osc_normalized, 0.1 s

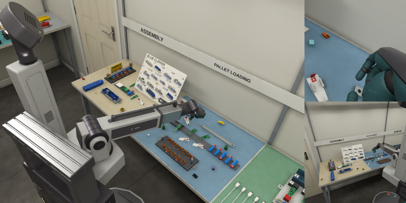R 694 -230 905, 5 20 -98, 97 -25 0, 8, tips 17 28 104, 18 66 106, 7 36 86, -8 31 78, -18 32 70. Base. Camera -443 -713 2065, 62 45 -65, 59 -81 -1

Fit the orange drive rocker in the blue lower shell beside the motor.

[0.163, 0.064, -0.020, 0.041, -0.009, -0.049, 0.85, 0.000, 0.005, -0.006, 0.005, -0.014, -0.009, 0.000, -0.004, -0.007, 0.000, -0.005, -0.006, 0.000, 0.000, 0.000, 0.000, 0.000, 0.000]
